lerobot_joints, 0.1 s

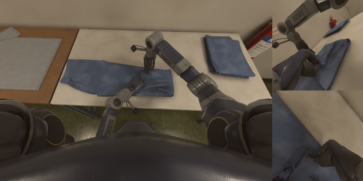R joints 16 52 -62 71 40 -93 38, 505 -72 869, -50 -2 -87, 87 4 -50, 0, tips 13 41 125, 21 51 126, 1 51 125, -13 47 122, -28 49 109. L joints 25 -28 -39 110 35 -36 -59, 376 -38 869, 38 -33 -87, -66 56 -50, 0, tips 15 -50 120, 21 -61 127, 3 -57 127, -13 -48 122, -28 -50 109. Torso joints 621. Base. Head 0 66. Camera 92 -1 1459, 41 0 -91, 0 -100 0
{"right_j1.pos": 16.5, "right_j2.pos": 51.8, "right_j3.pos": -62.2, "right_j4.pos": 71.0, "right_j5.pos": 40.2, "right_j6.pos": -92.6, "right_j7.pos": 38.2, "right_grip.pos": 0, "right_thumb_x.pos": 13.0, "right_thumb_y.pos": 41.0, "right_thumb_z.pos": 124.8, "right_index_x.pos": 21.5, "right_index_y.pos": 51.0, "right_index_z.pos": 125.8, "right_middle_x.pos": 1.3, "right_middle_y.pos": 51.0, "right_middle_z.pos": 125.3, "right_ring_x.pos": -12.7, "right_ring_y.pos": 46.7, "right_ring_z.pos": 122.0, "right_little_x.pos": -27.6, "right_little_y.pos": 49.4, "right_little_z.pos": 109.4, "left_j1.pos": 25.3, "left_j2.pos": -28.3, "left_j3.pos": -38.8, "left_j4.pos": 110.4, "left_j5.pos": 34.7, "left_j6.pos": -35.5, "left_j7.pos": -58.7, "left_grip.pos": 0, "left_thumb_x.pos": 15.4, "left_thumb_y.pos": -50.3, "left_thumb_z.pos": 120.0, "left_index_x.pos": 20.8, "left_index_y.pos": -61.0, "left_index_z.pos": 127.3, "left_middle_x.pos": 3.4, "left_middle_y.pos": -57.1, "left_middle_z.pos": 127.1, "left_ring_x.pos": -12.6, "left_ring_y.pos": -47.8, "left_ring_z.pos": 122.0, "left_little_x.pos": -27.9, "left_little_y.pos": -50.0, "left_little_z.pos": 109.0, "t1.pos": 621.1, "forward.pos": 0.0, "left.pos": 0.0, "turn_left.pos": 0.0, "pan.pos": 0.0, "tilt.pos": 66.0}

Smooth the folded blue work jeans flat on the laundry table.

{"right_j1.pos": 16.4, "right_j2.pos": 52.0, "right_j3.pos": -62.0, "right_j4.pos": 70.7, "right_j5.pos": 40.1, "right_j6.pos": -92.4, "right_j7.pos": 38.1, "right_grip.pos": 0, "right_thumb_x.pos": 20.2, "right_thumb_y.pos": 79.8, "right_thumb_z.pos": 102.7, "right_index_x.pos": 18.8, "right_index_y.pos": 29.0, "right_index_z.pos": 115.0, "right_middle_x.pos": 4.6, "right_middle_y.pos": 40.0, "right_middle_z.pos": 119.2, "right_ring_x.pos": -12.7, "right_ring_y.pos": 47.0, "right_ring_z.pos": 122.0, "right_little_x.pos": -27.5, "right_little_y.pos": 49.4, "right_little_z.pos": 109.4, "left_j1.pos": 25.2, "left_j2.pos": -28.8, "left_j3.pos": -38.5, "left_j4.pos": 110.7, "left_j5.pos": 34.5, "left_j6.pos": -35.9, "left_j7.pos": -58.7, "left_grip.pos": 0, "left_thumb_x.pos": 20.1, "left_thumb_y.pos": -73.1, "left_thumb_z.pos": 105.4, "left_index_x.pos": 19.2, "left_index_y.pos": -33.7, "left_index_z.pos": 115.7, "left_middle_x.pos": 4.8, "left_middle_y.pos": -43.1, "left_middle_z.pos": 119.8, "left_ring_x.pos": -12.6, "left_ring_y.pos": -47.7, "left_ring_z.pos": 122.0, "left_little_x.pos": -27.8, "left_little_y.pos": -49.9, "left_little_z.pos": 109.0, "t1.pos": 621.1, "forward.pos": -0.1, "left.pos": 0.0, "turn_left.pos": 0.0, "pan.pos": 0.0, "tilt.pos": 65.9}
